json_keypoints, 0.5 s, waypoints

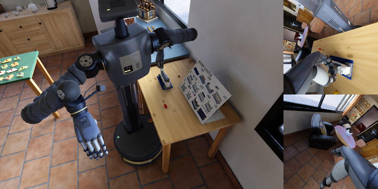R 470 -317 501, 0 0 -100, 100 0 0, 96, tips 15 -12 123, 21 106 124, 4 106 125, -13 107 122, -28 104 102. L -177 402 132, 21 28 -94, -57 81 11, 26, tips 15 -26 124, 23 -67 125, 6 -66 125, -11 -43 56, -22 -41 51. Base. Camera 840 -278 1075, -63 28 -73, 48 87 -8
{"right": {"points": [469.9, -317.4, 621.3, 411.9, -317.4, 501.3, 527.9, -317.4, 501.3], "thumb": [14.9, -12.0, 123.1], "index": [21.1, 105.7, 124.2], "middle": [4.0, 106.3, 125.3], "ring": [-12.5, 106.7, 121.6], "little": [-28.1, 104.4, 102.2]}, "left": {"points": [-202.4, 369.1, 244.7, -190.5, 421.1, 134.8, -164.2, 383.8, 129.6], "thumb": [15.0, -25.6, 124.1], "index": [23.0, -67.2, 125.1], "middle": [6.2, -65.9, 125.1], "ring": [-10.5, -43.2, 55.8], "little": [-22.0, -41.5, 50.8]}, "base": [0.0, 0.0, 0.000]}

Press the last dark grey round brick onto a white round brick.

{"right": {"points": [469.8, -317.6, 621.3, 411.8, -317.6, 501.3, 527.8, -317.5, 501.3]}, "left": {"points": [-203.9, 372.3, 223.6, -188.1, 416.7, 112.2, -171.3, 391.3, 108.6], "thumb": [15.1, -34.4, 122.0], "index": [22.5, -63.3, 124.2], "middle": [6.1, -60.1, 123.3], "ring": [-10.3, -42.7, 55.9], "little": [-21.3, -41.6, 51.5]}}
